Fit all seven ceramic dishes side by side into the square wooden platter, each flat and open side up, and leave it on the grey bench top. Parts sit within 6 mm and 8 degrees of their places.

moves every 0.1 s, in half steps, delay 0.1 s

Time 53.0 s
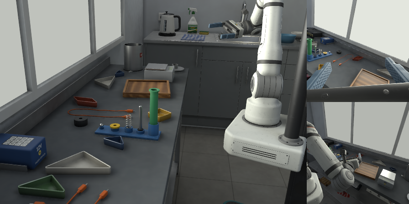C520 R574556653407507464464469588110e620502596

hold
B502500506
B508500520
R498500501 B517501541
R494502500 B524501561
B527501576
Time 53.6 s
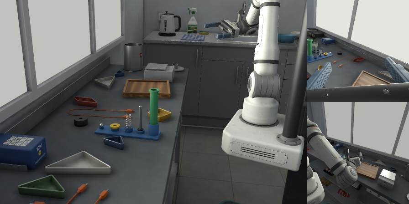C520 R563556652409507459459469586110e613502597

B527501583
R499500498 B524502584
B518502571
B510502551
R505498502
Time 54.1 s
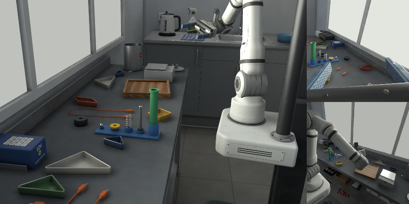C520 R539556644418507443444469577110e598502599

hold
hold
R501500502
hold
hold
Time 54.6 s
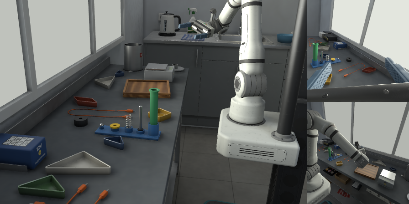C520 R538556643419507442443469576110e598502599

hold
R489502483499502498460 B500500500
R477506461499502498460
R464510437499502496460
R455512423498504494500
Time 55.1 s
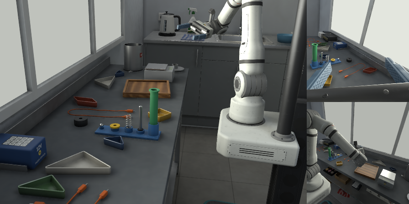C520 R534557636418507443443470577101e597501594

R446514411500504494460
R443514402502502493460
R441516398501500491460
R441518398503500490460
R441518398503500490460
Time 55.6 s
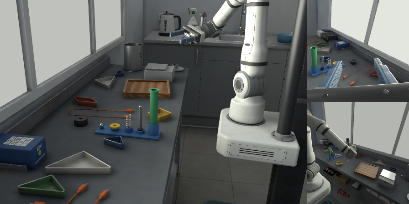C520 R520561612418513444443474578056e600499576

R442516400503498490465
R444516399502498489500
R444516399502496489500
R443516397503496486500
R441518398503494486500
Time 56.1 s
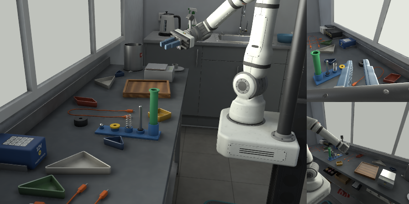C520 R506566586422523442438478575021e608499568

R441518398503494484500
R441518398503496484500
R441516398502496482500
R443516397504496482500
R441518398504498482500
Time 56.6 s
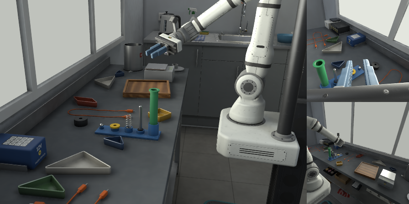C520 R491570560428536440432486572021e608499571

R441518398506500481500
R441518398506500483500
R440516401507500485500
R440518401505502485500
R439516399506504487500
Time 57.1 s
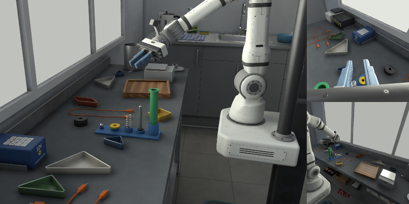C520 R477575535435549443431492572021e596499573

R439516399507506489500
R439516399505506490500
R437516399504506492500
R437514398502506495500
R437514398501506497500
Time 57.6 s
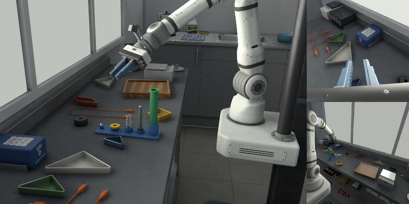C520 R462580509436557449434494575021e578502566

R439514397
R437516398498504501500
R437516398498506501500
R437522399496504501500
R440528401496502501500
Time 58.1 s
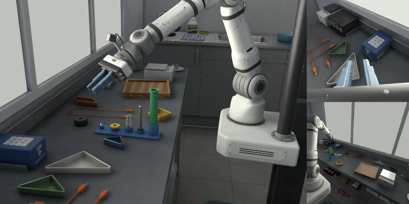C520 R447584484434557451437495578021e560510552

R441540402496502501500
R441548404496502501500
R446560411496502500500
R451570418
R456582427497502497500
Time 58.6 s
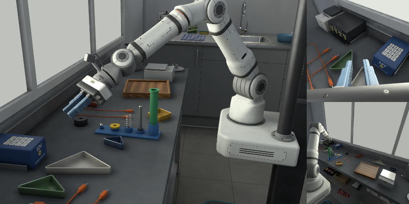C520 R434598462434556450438497579021e544525537

R461590434499502496500
R469588450500502496500
R476578464502500495500
R485558476500502496500
R490540484500502496500
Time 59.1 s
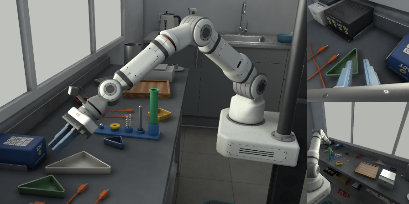C520 R427618450435558450439500579021e533542527

R497520492
hold
hold
hold
hold
R491512493
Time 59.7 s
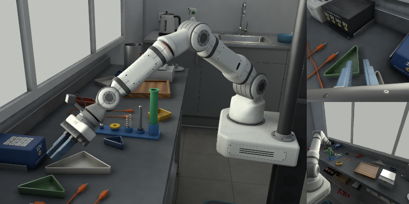C520 R427621449436559451439500580021e532544526

R481526483
R469546475
R466550472
R469550475
R478542480
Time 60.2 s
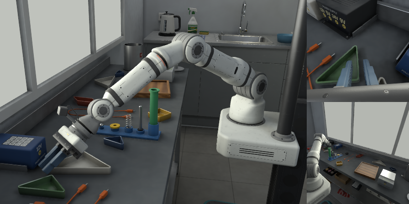C520 R420631444436559451439500580021e527557522

R485528488
R491518493
hold
hold
hold
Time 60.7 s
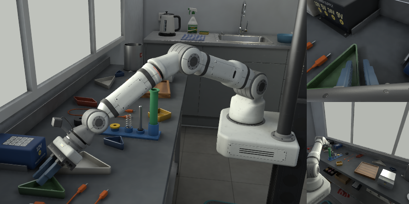C520 R418636442436559451439500580021e525562520

hold
hold
R500500500500500500479
hold
hold
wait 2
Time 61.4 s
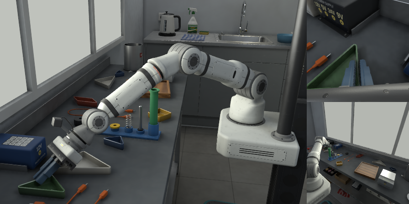C520 R418636442436559451439500580003e525562520

hold
R501488502
R503468503499498503500
R503438503495500504500
R501416504491502505500
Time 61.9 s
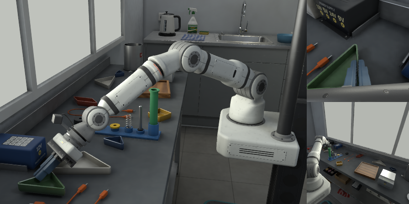C520 R419630442435557450439500579003e526558521

R500398506488504509500
R506390515486506509500
R512386527486510509500
R515390541486514507500
R520400559488518507500
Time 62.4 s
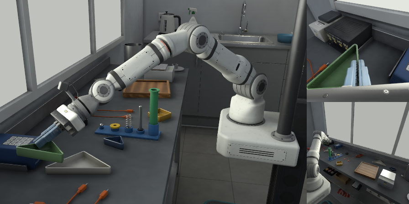C520 R420604447428547449445505583003e533541527

R525414574489524506500
R532432588492528503500
R537452601496532500500
R540470609497534499500
R541484613499538498500
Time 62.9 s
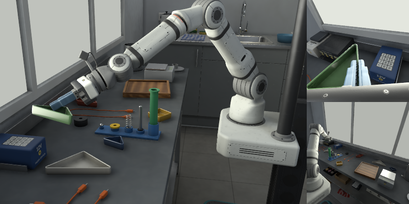C520 R428587470416542465466510594003e547523538

R542496614500540496500
R542502614502540493500
R541504613504540492500
R541504611504540492500
R542504608504540492500
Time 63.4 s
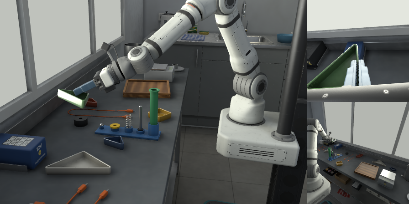C520 R438587498411546496500509600003e558513545

R542502608504540492500
R543502606504542492500
R543504606504542492500
R544504607501540491500
R545502609501540491500
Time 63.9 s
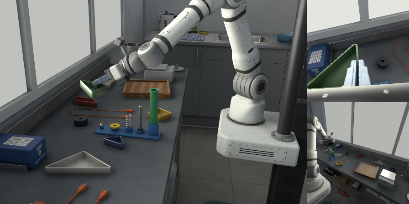C520 R449588525419552527534505594003e565508551

R545500611502540493500
R547502611502540493500
R547502611500540494500
R550502612498540494500
R550500612499540496500
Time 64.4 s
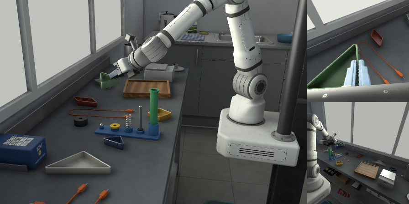C520 R461588553435556552564502577003e570505558

R550500614499540496500
R550500612499538498500
R548500612500536500500
R550500612500536500500
R550500612501534502500
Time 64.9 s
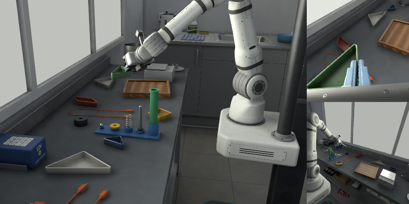C520 R474588581456557569585501553003e574503565

R549502610499534503500
R548504608500534504500
R548512608500534504500
R548522606501532504500
R546534602501532502500
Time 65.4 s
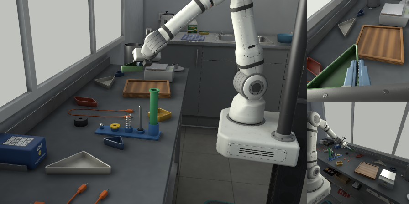C520 R487590609476557579596504527003e576502571

R543548595500532500500
R539566584499528498500
R534582570499524496500
R526590552498518494500
R516588532498514494500
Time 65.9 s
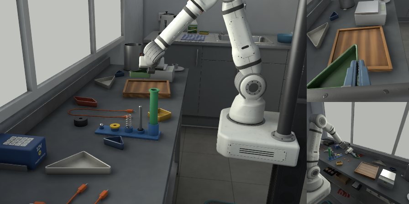C520 R496607629496558581600502504003e563506576

R508572516498508494500
R505552507
R503530501498502501500
hold
hold
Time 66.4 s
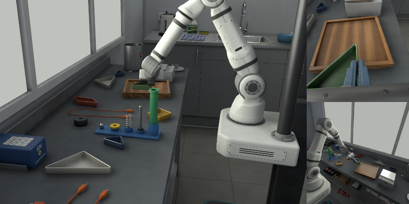C520 R498619631501559581600500499003e554511578

hold
R500500500
R503500503
R520502520
R540502541
R554504553
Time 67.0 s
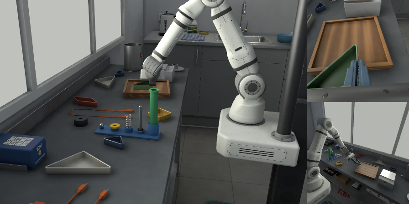C520 R501620635500559581600500499003e556510580

R554504553499500498500
R550504550
R549504546
R542504540
R533502533
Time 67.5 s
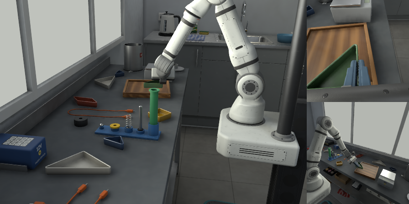C520 R514621647501559580600499500003e562508586

R523504523
R517502517
R512502510
R508504505
R503510503
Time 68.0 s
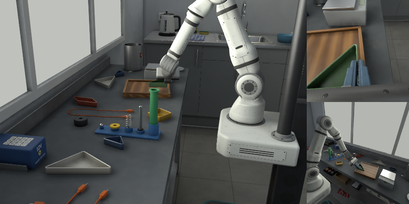C520 R518622651501559580600499499003e563507588

R500516500
R500522500
R500524500
R500522500
R502522499
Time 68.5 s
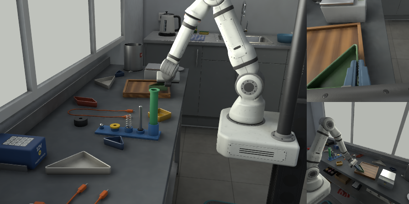C520 R518627651501559581600499499003e558510590

R505516496
R506512493
R504508494
R503508497
hold
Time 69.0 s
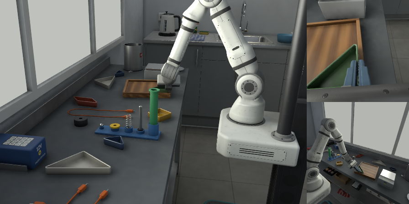C520 R519631650501559581600499500003e556511590

hold
hold
R502500499499500498518
hold
hold
R500500500
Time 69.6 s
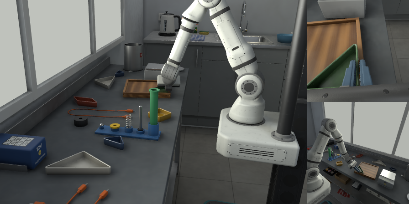C520 R519631650501559581600499500016e555511590

hold
hold
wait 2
R500480500
R499458503
R493434511501496504500
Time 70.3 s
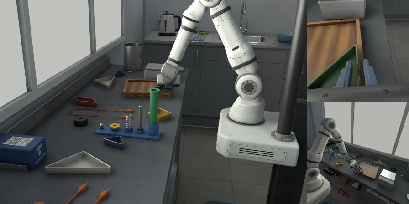C520 R519627651501559581600499500021e559509589

R483422523501494504500
R468422546501490502500
R455432563500490500500
R445450578499488498500
R441466583497486497500
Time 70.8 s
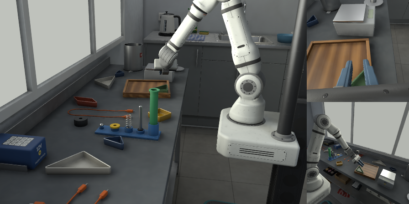C520 R510610663494559580600500507021e569505589

R439480589496482495500
R437488589494482496500
R435496590494480496500
R435498590493480498500
R435500590496480500500
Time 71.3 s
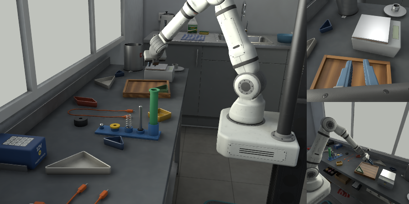C520 R494608685484564575597497523021e563510600

R434500588496480500500
R434502588498478501500
R435502590499478503500
R435504590501480504500
R434504588501480504500
